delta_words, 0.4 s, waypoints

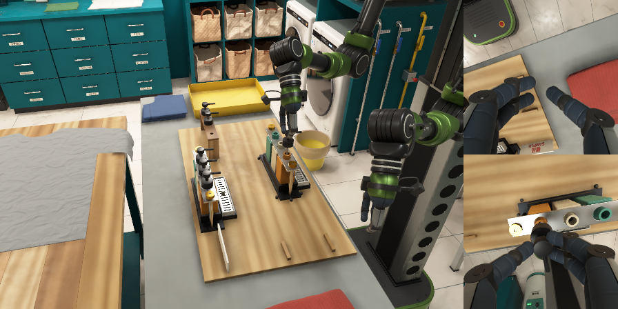R 166 602 946, 3 100 1, -12 0 99, 15, tips 0 -16 144, 12 16 146, -12 16 146. L 315 635 601, 0 100 4, -21 4 -98, 13, tips 0 15 146, 12 -15 147, -12 -15 146. Base. Camera 835, -1 59 81, 100 1 0

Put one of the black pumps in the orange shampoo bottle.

R down 39 tipaway 0 close 15t500506499i500495498m500493498 L right 0t500500500i500500500m500500501 B500500500
